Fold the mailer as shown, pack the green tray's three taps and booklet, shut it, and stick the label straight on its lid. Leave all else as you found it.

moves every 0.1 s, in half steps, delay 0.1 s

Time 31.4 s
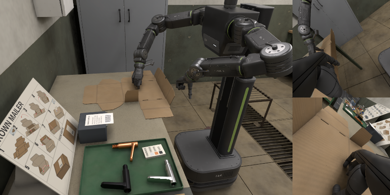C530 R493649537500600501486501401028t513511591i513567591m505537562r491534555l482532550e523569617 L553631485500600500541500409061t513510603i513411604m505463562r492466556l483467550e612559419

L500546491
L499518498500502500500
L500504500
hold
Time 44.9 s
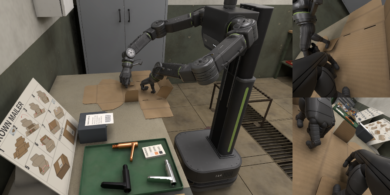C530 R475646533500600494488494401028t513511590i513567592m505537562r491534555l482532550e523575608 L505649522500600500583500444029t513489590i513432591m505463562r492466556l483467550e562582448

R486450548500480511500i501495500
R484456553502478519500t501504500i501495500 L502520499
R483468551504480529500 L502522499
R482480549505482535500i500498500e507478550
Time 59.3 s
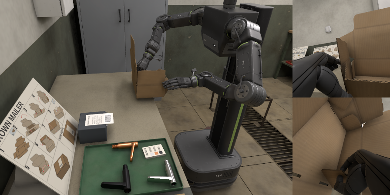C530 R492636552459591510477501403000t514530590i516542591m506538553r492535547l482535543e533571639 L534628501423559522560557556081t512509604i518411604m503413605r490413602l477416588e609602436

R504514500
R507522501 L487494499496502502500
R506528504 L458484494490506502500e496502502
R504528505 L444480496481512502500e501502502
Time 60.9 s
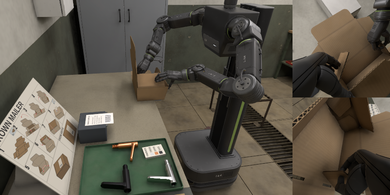C530 R493638552459590510477500403000t512530589i516542591m506538551r492535547l482535543e533573638 L526626507446583515583555493076t513504605i515415605m503416605r490421602l477420590e601592431

L501502506t500505499i502498500l500494497
Li503499500r500493500l500494497
Li503500501
L499502503499502498500t500495501i504504501m500502500r500503500l500503501
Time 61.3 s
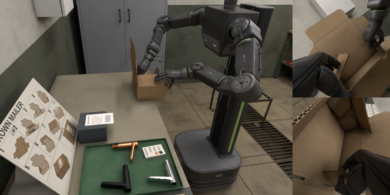C530 R493638552459590510477500403000t512530589i516542591m506538551r492535547l482535543e533573638 L526626507448584515584554491081t513508604i515413605m503413605r490413602l477414587e601592431

L497502503498508496500t500489501i503510501m500508500r500510500l500508504
L495502504497514497500t500488501i502511501m500512500r500512500l500506503
L493504505495518498500t500492500i502510500m500510500r500505500l500502501
L492502508495520498500t500504500i501505500m500505500r500505500l500503501
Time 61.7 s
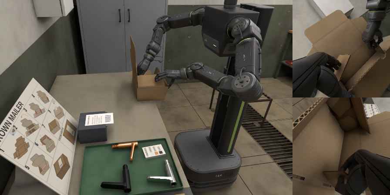C530 R493638552459590510477500403000t512530589i516542591m506538551r492535547l482535543e533573639 L526626508449584516584553486067t513499605i516418605m503421605r490423602l477420590e600590430

L492502506495520498500i501505500m501504500l500504502
L492502506495518498500t500499500i501501501m501500500r500504500l500504501
L493502505496514500500t500491500i501503501m501501500r500501500l500501500
L495502504t500489500i501503501r500501500l500501500
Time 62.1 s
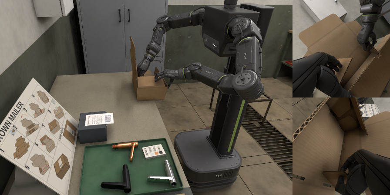C530 R493638552459590510477500403000t512530589i516542591m506538551r492535547l482535543e533573639 L525626509451585519582552476067t513502605i517422605m503424605r490427602l477426592e600588429

hold
Li501503500m500501500r500501500
Lt500495500i501504500r500502500l500501500
Lt500494500m500502500
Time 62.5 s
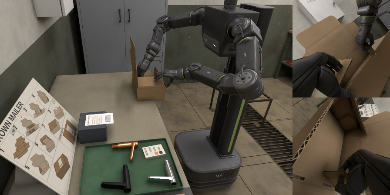C530 R493638552459590510477500403000t512530589i516542591m506538551r492535547l482535543e533573638 L524626509451585520581553473060t513496605i517423606m503425605r490427602l477426592e600588428

Li501504500r500502500l500502500
L495504502497498493500i501505500m500503500
L489506505491496480500t500494500r500502500l500502500e462488504
L485508505486494469500i500505500m500503500
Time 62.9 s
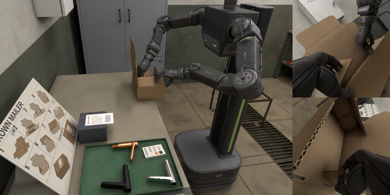C530 R493638552459590510477500403000t512530589i516542591m506538551r492535547l482535543e533573639 L524626509453586519582551474056t513494605i517425605m503426605r490429602l477428592e598587429

L483510505483494462500t500494500i500505500m500503500r500502500l500502500
L485512505482494460500t500496500m500503500r500503500l500502500
L486514504483498457500r500503500l500503500
L488516503483500457500t500498500r500503500
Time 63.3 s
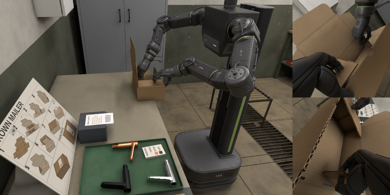C530 R493638552459590510477500403000t512530589i516542591m506538551r492535547l482535543e533573638 L522627509468594511590534473050t513491605i517430605m503428605r490432602l477431592e590585430

L488518503485500456500t500499499l500502500
L490520502488498457500i500499500
L490520502490496457500t499500500
L492518501490492457500
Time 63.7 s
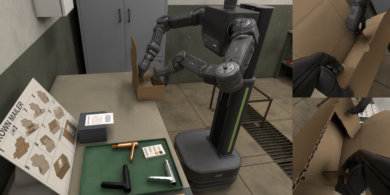C530 R493638552459590510477500403000t512530589i516542591m506538551r492535547l482535543e533573638 L521630510494600502596507472049t513492604i517430605m503430605r490433602l477433592e578581434

L493516503490488458500e444480531
L495516502490484458500e442472532
L495516502491482460500r499501500e442466532
L496514502492484466500t501499500m500501500r499501500e453470527
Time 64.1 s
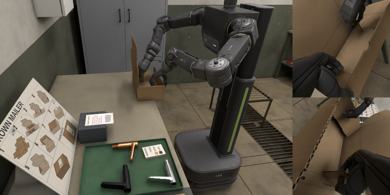C530 R493638553459590510477500403000t512530589i516542591m506539551r492535547l482535543e533573639 L521632510514599497596486477050t512493605i517430605m503430605r490434602l479432591e571579438

Lt501502500i500497500m500496500r500492500l498497501
Lr500494500l497499501
Lr500493500l497499501
Lt500502500l497495500
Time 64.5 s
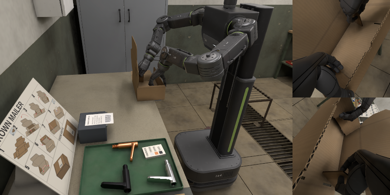C530 R493638553459590510477500403000t512530589i516542590m506539551r492535547l482535543e533573639 L521633511528596495594471484054t513494605i517427605m503427605r490429602l480430592e565575442

Ll496494500
hold
Ll495496499
R500500500500500500500 L500500500500500500500
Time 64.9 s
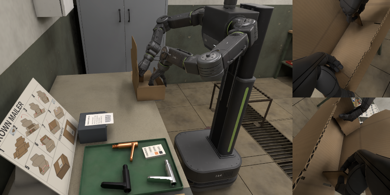C530 R493638552459590510477500403000t512530589i516542590m506539551r492535547l482535543e533573639 L521633511529596495594471484056t513495605i517427605m503426605r489426602l479426592e565575442

hold
Ll495497499
Lt500499500
Ll496500500
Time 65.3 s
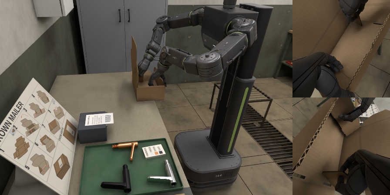C530 R493638552459591510477500403000t512530590i516542591m506538552r492535547l482535543e533573639 L521633511529596495594471484057t513496605i517427605m503426605r489426602l477423591e565575442

hold
R500510500 L502502495
R501520502 L503502492502496499500e500490496
R501524502 L502504490
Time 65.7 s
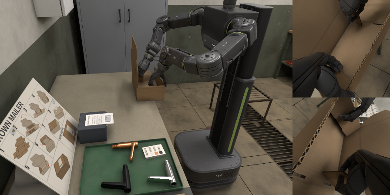C530 R493638552458590510477500403000t512530590i516542591m506538552r492535547l482535543e533573639 L521633511528596495594471484056t513495605i517427605m503426605r489426602l477422591e565575441

Lt499499499
Ll496501500
hold
hold
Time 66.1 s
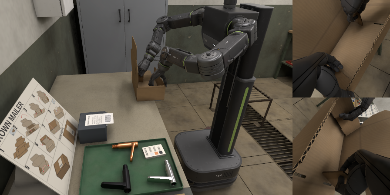C530 R493638553458590510477500403000t512530589i517542591m505539551r492535547l482535543e533573639 L521633510528596496594471484056t513495604i517427605m503426605r489426602l478422591e565574441

hold
L507502495500500500500t499499501l495502500
L513502494501502502500t499506501i500494500m500494501r500494500l496499499e505488491
L519502494502504504500t499513500i500488500m500489500r500488500l496494497e508482488
L521500493502506505500t500514499m500486500l495489494e511480484
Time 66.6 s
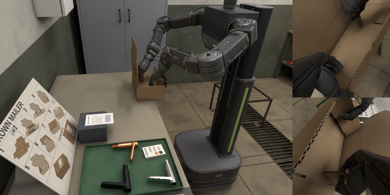C530 R493638552458590510477500403000t512530589i517541590m505539551r492535547l482535543e533573639 L522633510528596495595472484058t512496605i517425605m503425605r489425602l478422591e566573441

L523500492502506505500t501509499i500493500r500492500l496490494
L520500491501508506500i500496499r500495500l497493495
L514500487500516504500m500499500r500497500
L508502483502530504500l498497498
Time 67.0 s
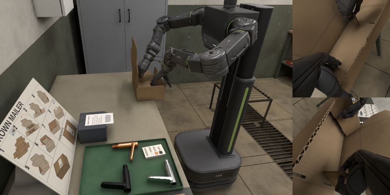C530 R493638552458590510477500403000t512530589i517542590m505539551r492535547l482535543e533573639 L526633509524597495595476479081t513510604i518414605m503411605r490411602l477412585e568571437

L503502481501538502500
L497500479501544502500l497499499
L494500481501544502500
L489502481501546502500
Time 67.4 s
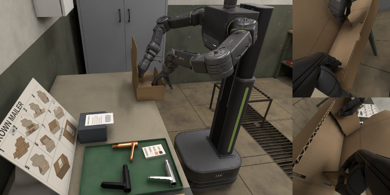C530 R493638552458590510477500403000t512530589i517542590m505539551r492535547l482535543e533573639 L526633506521597491589477461081t513510603i517414605m503411605r490410602l476411585e571569435

L487502481501546502500r499501500
L487504481503546501500l499498498
L484504483503544503500l500499500
L481506482506544504500l501500500
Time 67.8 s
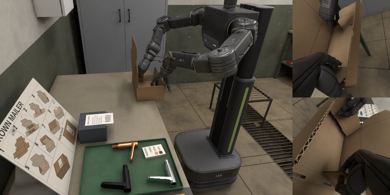C530 R493638552458590510477500403000t512530589i517542590m505539551r492535547l482535543e533573639 L524634503517598486574478436081t513510603i517414605m503411605r490411602l475413586e573567433

L477508484507544506500r499500500l501500500
L477510482509544505500
L473512484510544507500
L469514483512542508500
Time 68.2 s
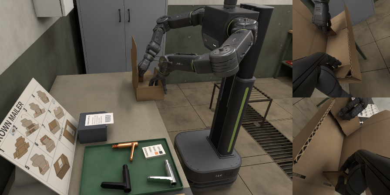C530 R493638552458590510477500403000t512530589i517542590m505539551r492535547l482535543e533573639 L521635500510599487556483419081t513510603i517413605m503411605r489411602l476412586e574567432

L463516486514542507500
L459518486517540508500
L457520486517540508500
L458518488517538508500
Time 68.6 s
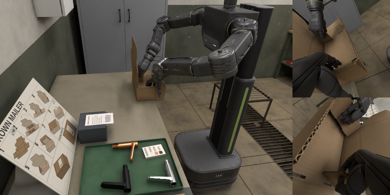C530 R493638552458590510477500403000t512530589i517542590m505539551r492535547l482535543e533573639 L514638498504600493535493407081t513510603i517413605m503411605r489411602l476412586e572570434

L468514492513528505500
R502522504
Lr501500500
Li500499499
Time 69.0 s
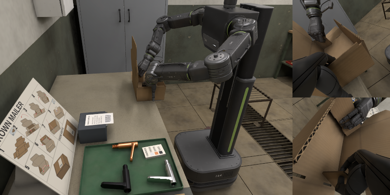C530 R493638552458590510477500403000t512530589i517542590m505539551r492535547l482535543e533573639 L509640497501600500521500402081t513510603i518413605m503411605r489411602l476412586e571574436

hold
Li500498499
hold
Li500497499
L501502497
Li500497499
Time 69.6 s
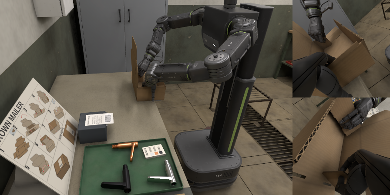C530 R493638552458590510477500403000t512530589i517542590m505539551r492535547l482535543e533573639 L509640497501600500521500402081t513510603i518412605m503411605r490411602l476412586e571574436

Li500499500
hold
Li500501500
hold
Lm500502500
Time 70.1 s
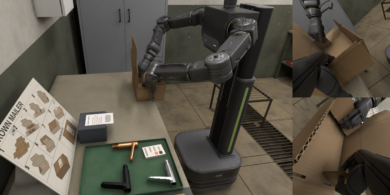C530 R493638552458590510477500403000t512530589i517542590m505539551r492535547l482535543e533573639 L510640496501600500521500402081t513510603i518411604m503410605r490411602l476412586e571574436

Lt503484501i500506501m500500501r499509501
Lt504476502i500516503m500500501r499517502
Lt504464501i500502501m500502500r499508502
Lt503468497i500501500m500513500r500501499
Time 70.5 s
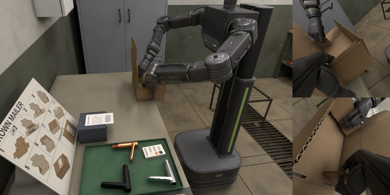C530 R493638552458590510477500403000t512530589i517542590m505539551r492535547l482535543e533573639 L510640497501600500521500402060t516487606i518418606m503411606r489419603l476412586e571574436

Lt503471495i500507501m500517501r501510500
Lt502481495m499513502r501515501
Li500506501m499516499r500513501
Lt501487495i500504500m498517498
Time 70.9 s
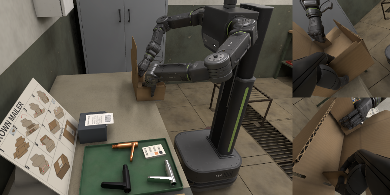C530 R493638552458590510477500403000t512530589i517542590m505539551r492535547l482535543e533573639 L510640497501600500520500402029t518464603i518422606m503422607r489424604l476412586e571574436

Lt501485493m498517498r500508500
L499500498i500503500m499516498
Lt502485493i500503500m500516497r501506500
Li500503500
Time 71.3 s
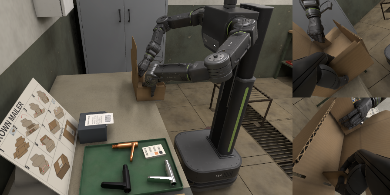C530 R493638552458590510477500403000t512530589i517542590m505539551r492535547l482535543e533573639 L510640497501600500520500402025t518462603i518424606m501425607r489425604l476413586e571574436

Li500503500
hold
L497500499501498502500
R498520501 L498506501
R496516502 L497512503503498503500
R494514501 L494516507505498502500
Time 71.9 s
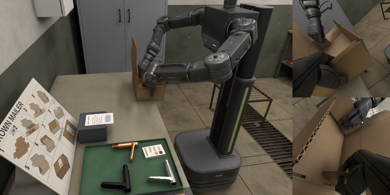C530 R493638552458590510477500403000t512530589i517542590m505539551r492535547l482535543e533573638 L510640497500600500520500402025t518463603i518425606m501426606r489426604l476413586e571574436

L493520510
L494526511504500498500r500505500
L494530511m500510498r500506499
L495532509501498497500m500510498r500507499
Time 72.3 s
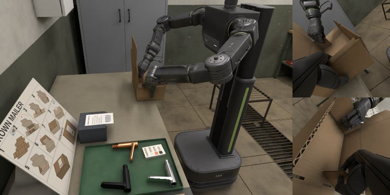C530 R493638552458590510477500403000t512530589i516542591m506539551r492535547l482535543e533573638 L509642497499600503520503402022t519463603i518427606m501431605r489430604l476413586e571576437

L497534508501498497500r500507499
Lr500507499
Lm500508499r500507499
L496528506500498496500
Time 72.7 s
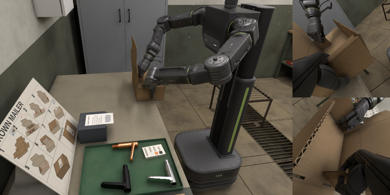C530 R493638552458590510477500403000t512530589i517542591m506539551r492535547l482535543e533573638 L509643497499600504519504402021t519465603i518427606m501436604r489436603l476413586e571577438

hold
hold
L498528505
L498522505
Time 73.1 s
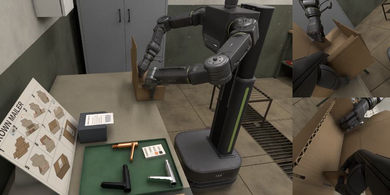C530 R493638552458590510477500403000t512530589i517542591m506539551r492535547l482535543e533573638 L509643497499600504520504402021t519466604i518427606m501438604r489438602l476413586e571577438

L498514505499498498500
L498510505
hold
R493514505
hold
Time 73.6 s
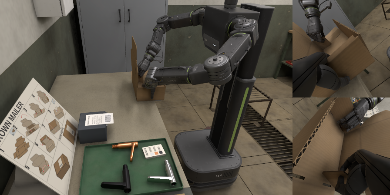C530 R493638552458590510477500403000t512530589i517542591m506539551r492535547l482535543e533573638 L509643497499600503520503402021t519466604i518427606m501438604r489438602l476413586e571577437

hold
Lt497486494i500512499m502508502r500510500
Lt497485494i501510501r500509501
Li501515499m502507501
L498512505t498484493i500514498r500506500
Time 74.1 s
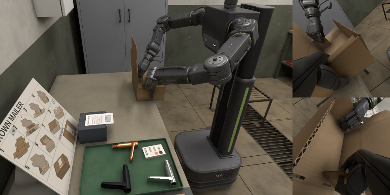C530 R493638552458590510477500403000t512530589i517542591m506539551r492535547l482535543e533573638 L509643497499600503520504402016t519466604i518436606m502440606r489440604l476413586e571577438

Li499515497r500505499
Li499515496m500504500
Lt499483493i499516495r500503499
Lm501504500
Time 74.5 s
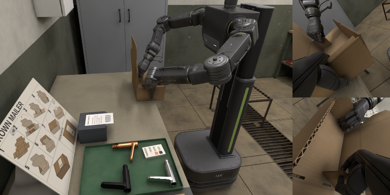C530 R493638552458590510477500403000t512530589i517542591m506539551r492535547l482535543e533573638 L509643498499600504520504402012t518467604i518443606m503442607r489442604l476413586e571577438

hold
hold
L499516503e495502504
L499520503e493502505
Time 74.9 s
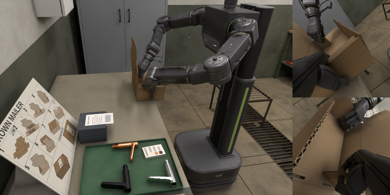C530 R493638552458590510477500403000t512530589i517542591m506539551r492535547l482535543e533573638 L509643498499600504520504402011t518467604i519444606m504443607r489442604l476413586e571577438

L497524503501500497500
L497526503500500496500
L499526503m501504500r500504500
Lm501505500r500505500
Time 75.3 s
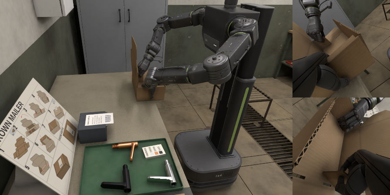C530 R493638552458590510477500403000t512530589i517541591m506539551r492535547l482535543e533573638 L509643498499600504520504402009t518467604i518447605m504444607r489444603l476413586e570576438

Lm501505500
L498524501m500505500r500505499
Lm500505500r500505499
Lm500505500r501506499
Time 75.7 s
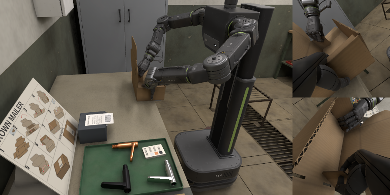C530 R493638552458590510477500403000t512530589i517541591m506539551r492535547l482535543e533573638 L509644498499600503520503402006t518468604i518449604m505448608r489448604l476413586e570576438

hold
hold
L498530501503498492500t496495498i499497501m499508496r500505498l501501501
L498536501t495498499i499500501m499509496l501505503
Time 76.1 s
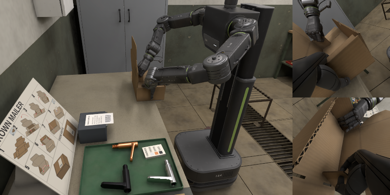C530 R493638552458590510477500403000t512530589i517541591m506539551r492535547l482535543e533573638 L509644498499600503519503402006t518468604i518450604m505450608r489449604l476413586e570576438

L498542501503498488500t496493497i499502499m499509495r501505498l501510505
L499544498t497489496i500504499m500508497l501514505
L498544496502498486500m500506497l501516503
Ll501516501
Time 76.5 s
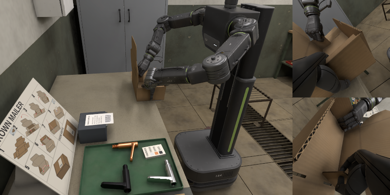C530 R493638553458590510477500403000t512530589i517541591m506538551r492535547l482535543e533573638 L508645499500600504520504402006t516472604i517452604m504454606r490453602l476426592e569577439

Ll501516499
Ll502516499
Ll502516500
Ll502510500
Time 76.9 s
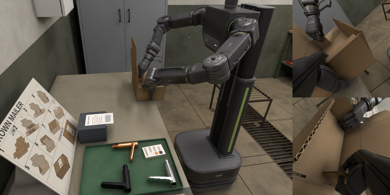C530 R493638553458590510477500403000t512530589i517542591m506538551r492535547l482535543e533573638 L508645499500600504520504402006t516472604i518453604m504454606r490453602l475450592e569577439

L500538496503498488500t499478491i500505498m500508496r500503499
L500532496502498490500t501467483i499511495m500511494r500504498l503503499
L500524496501498493500t502463479i499513494m501513493r500505498
L500516496501498493500
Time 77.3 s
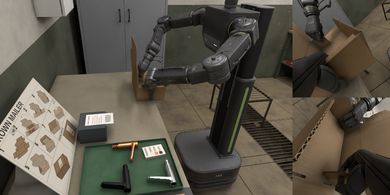C530 R493638553458590510477500403000t512530589i517542591m506538551r492535547l482535543e533573638 L509645499499600503519503402004t516471604i517454603m501454606r489453602l474453592e570577439

L500510496502498495500
L500502496501498497500t503464479
L498500496502496499500
Li501513494r501506498
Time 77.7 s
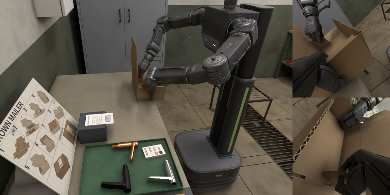C530 R493638552458590510477500403000t512530589i517541591m506538551r492535547l482535543e533573638 L509644498499600503519503402004t515470604i516454603m501454606r489453602l474453592e570577438

L499500498502496499500
hold
hold
hold
Lt498484495m503506495r502509495
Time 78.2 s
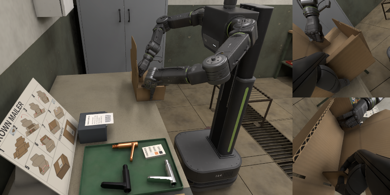C530 R493638552458590510477500403000t512530589i517541591m506538551r492535547l482535543e533573638 L508644498499600503519503402003t515470604i521455604m501454606r489453603l475453592e570577438

Lt498483495
Li495514493
Lm501505497r501507496
Li495514493m501505497
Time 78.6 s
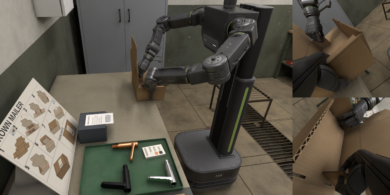C530 R493638552458590510477500403000t512530589i517541591m506538551r492535547l482535543e533573638 L508644499499600504520504402005t515472606i520456603m504454605r490454602l475453592e570577438

hold
Lt499482494
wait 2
L500506496
L500510496501500497500
L500516496
L500518496500500496500
L500518496
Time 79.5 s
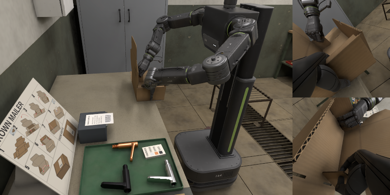C530 R493638552458590510477500403000t512530589i517541591m506538551r492535547l482535543e533573638 L508644499499600504520504402004t516472606i520456603m504454604r490455601l475454592e570577438

hold
hold
L501522493498498495500t497494499i498496502m500498501r499498501l501501500
L501526493492498492500t498489497i498498501m500499500
L501532493489498490500t498484495i498501500m500501500r499499500
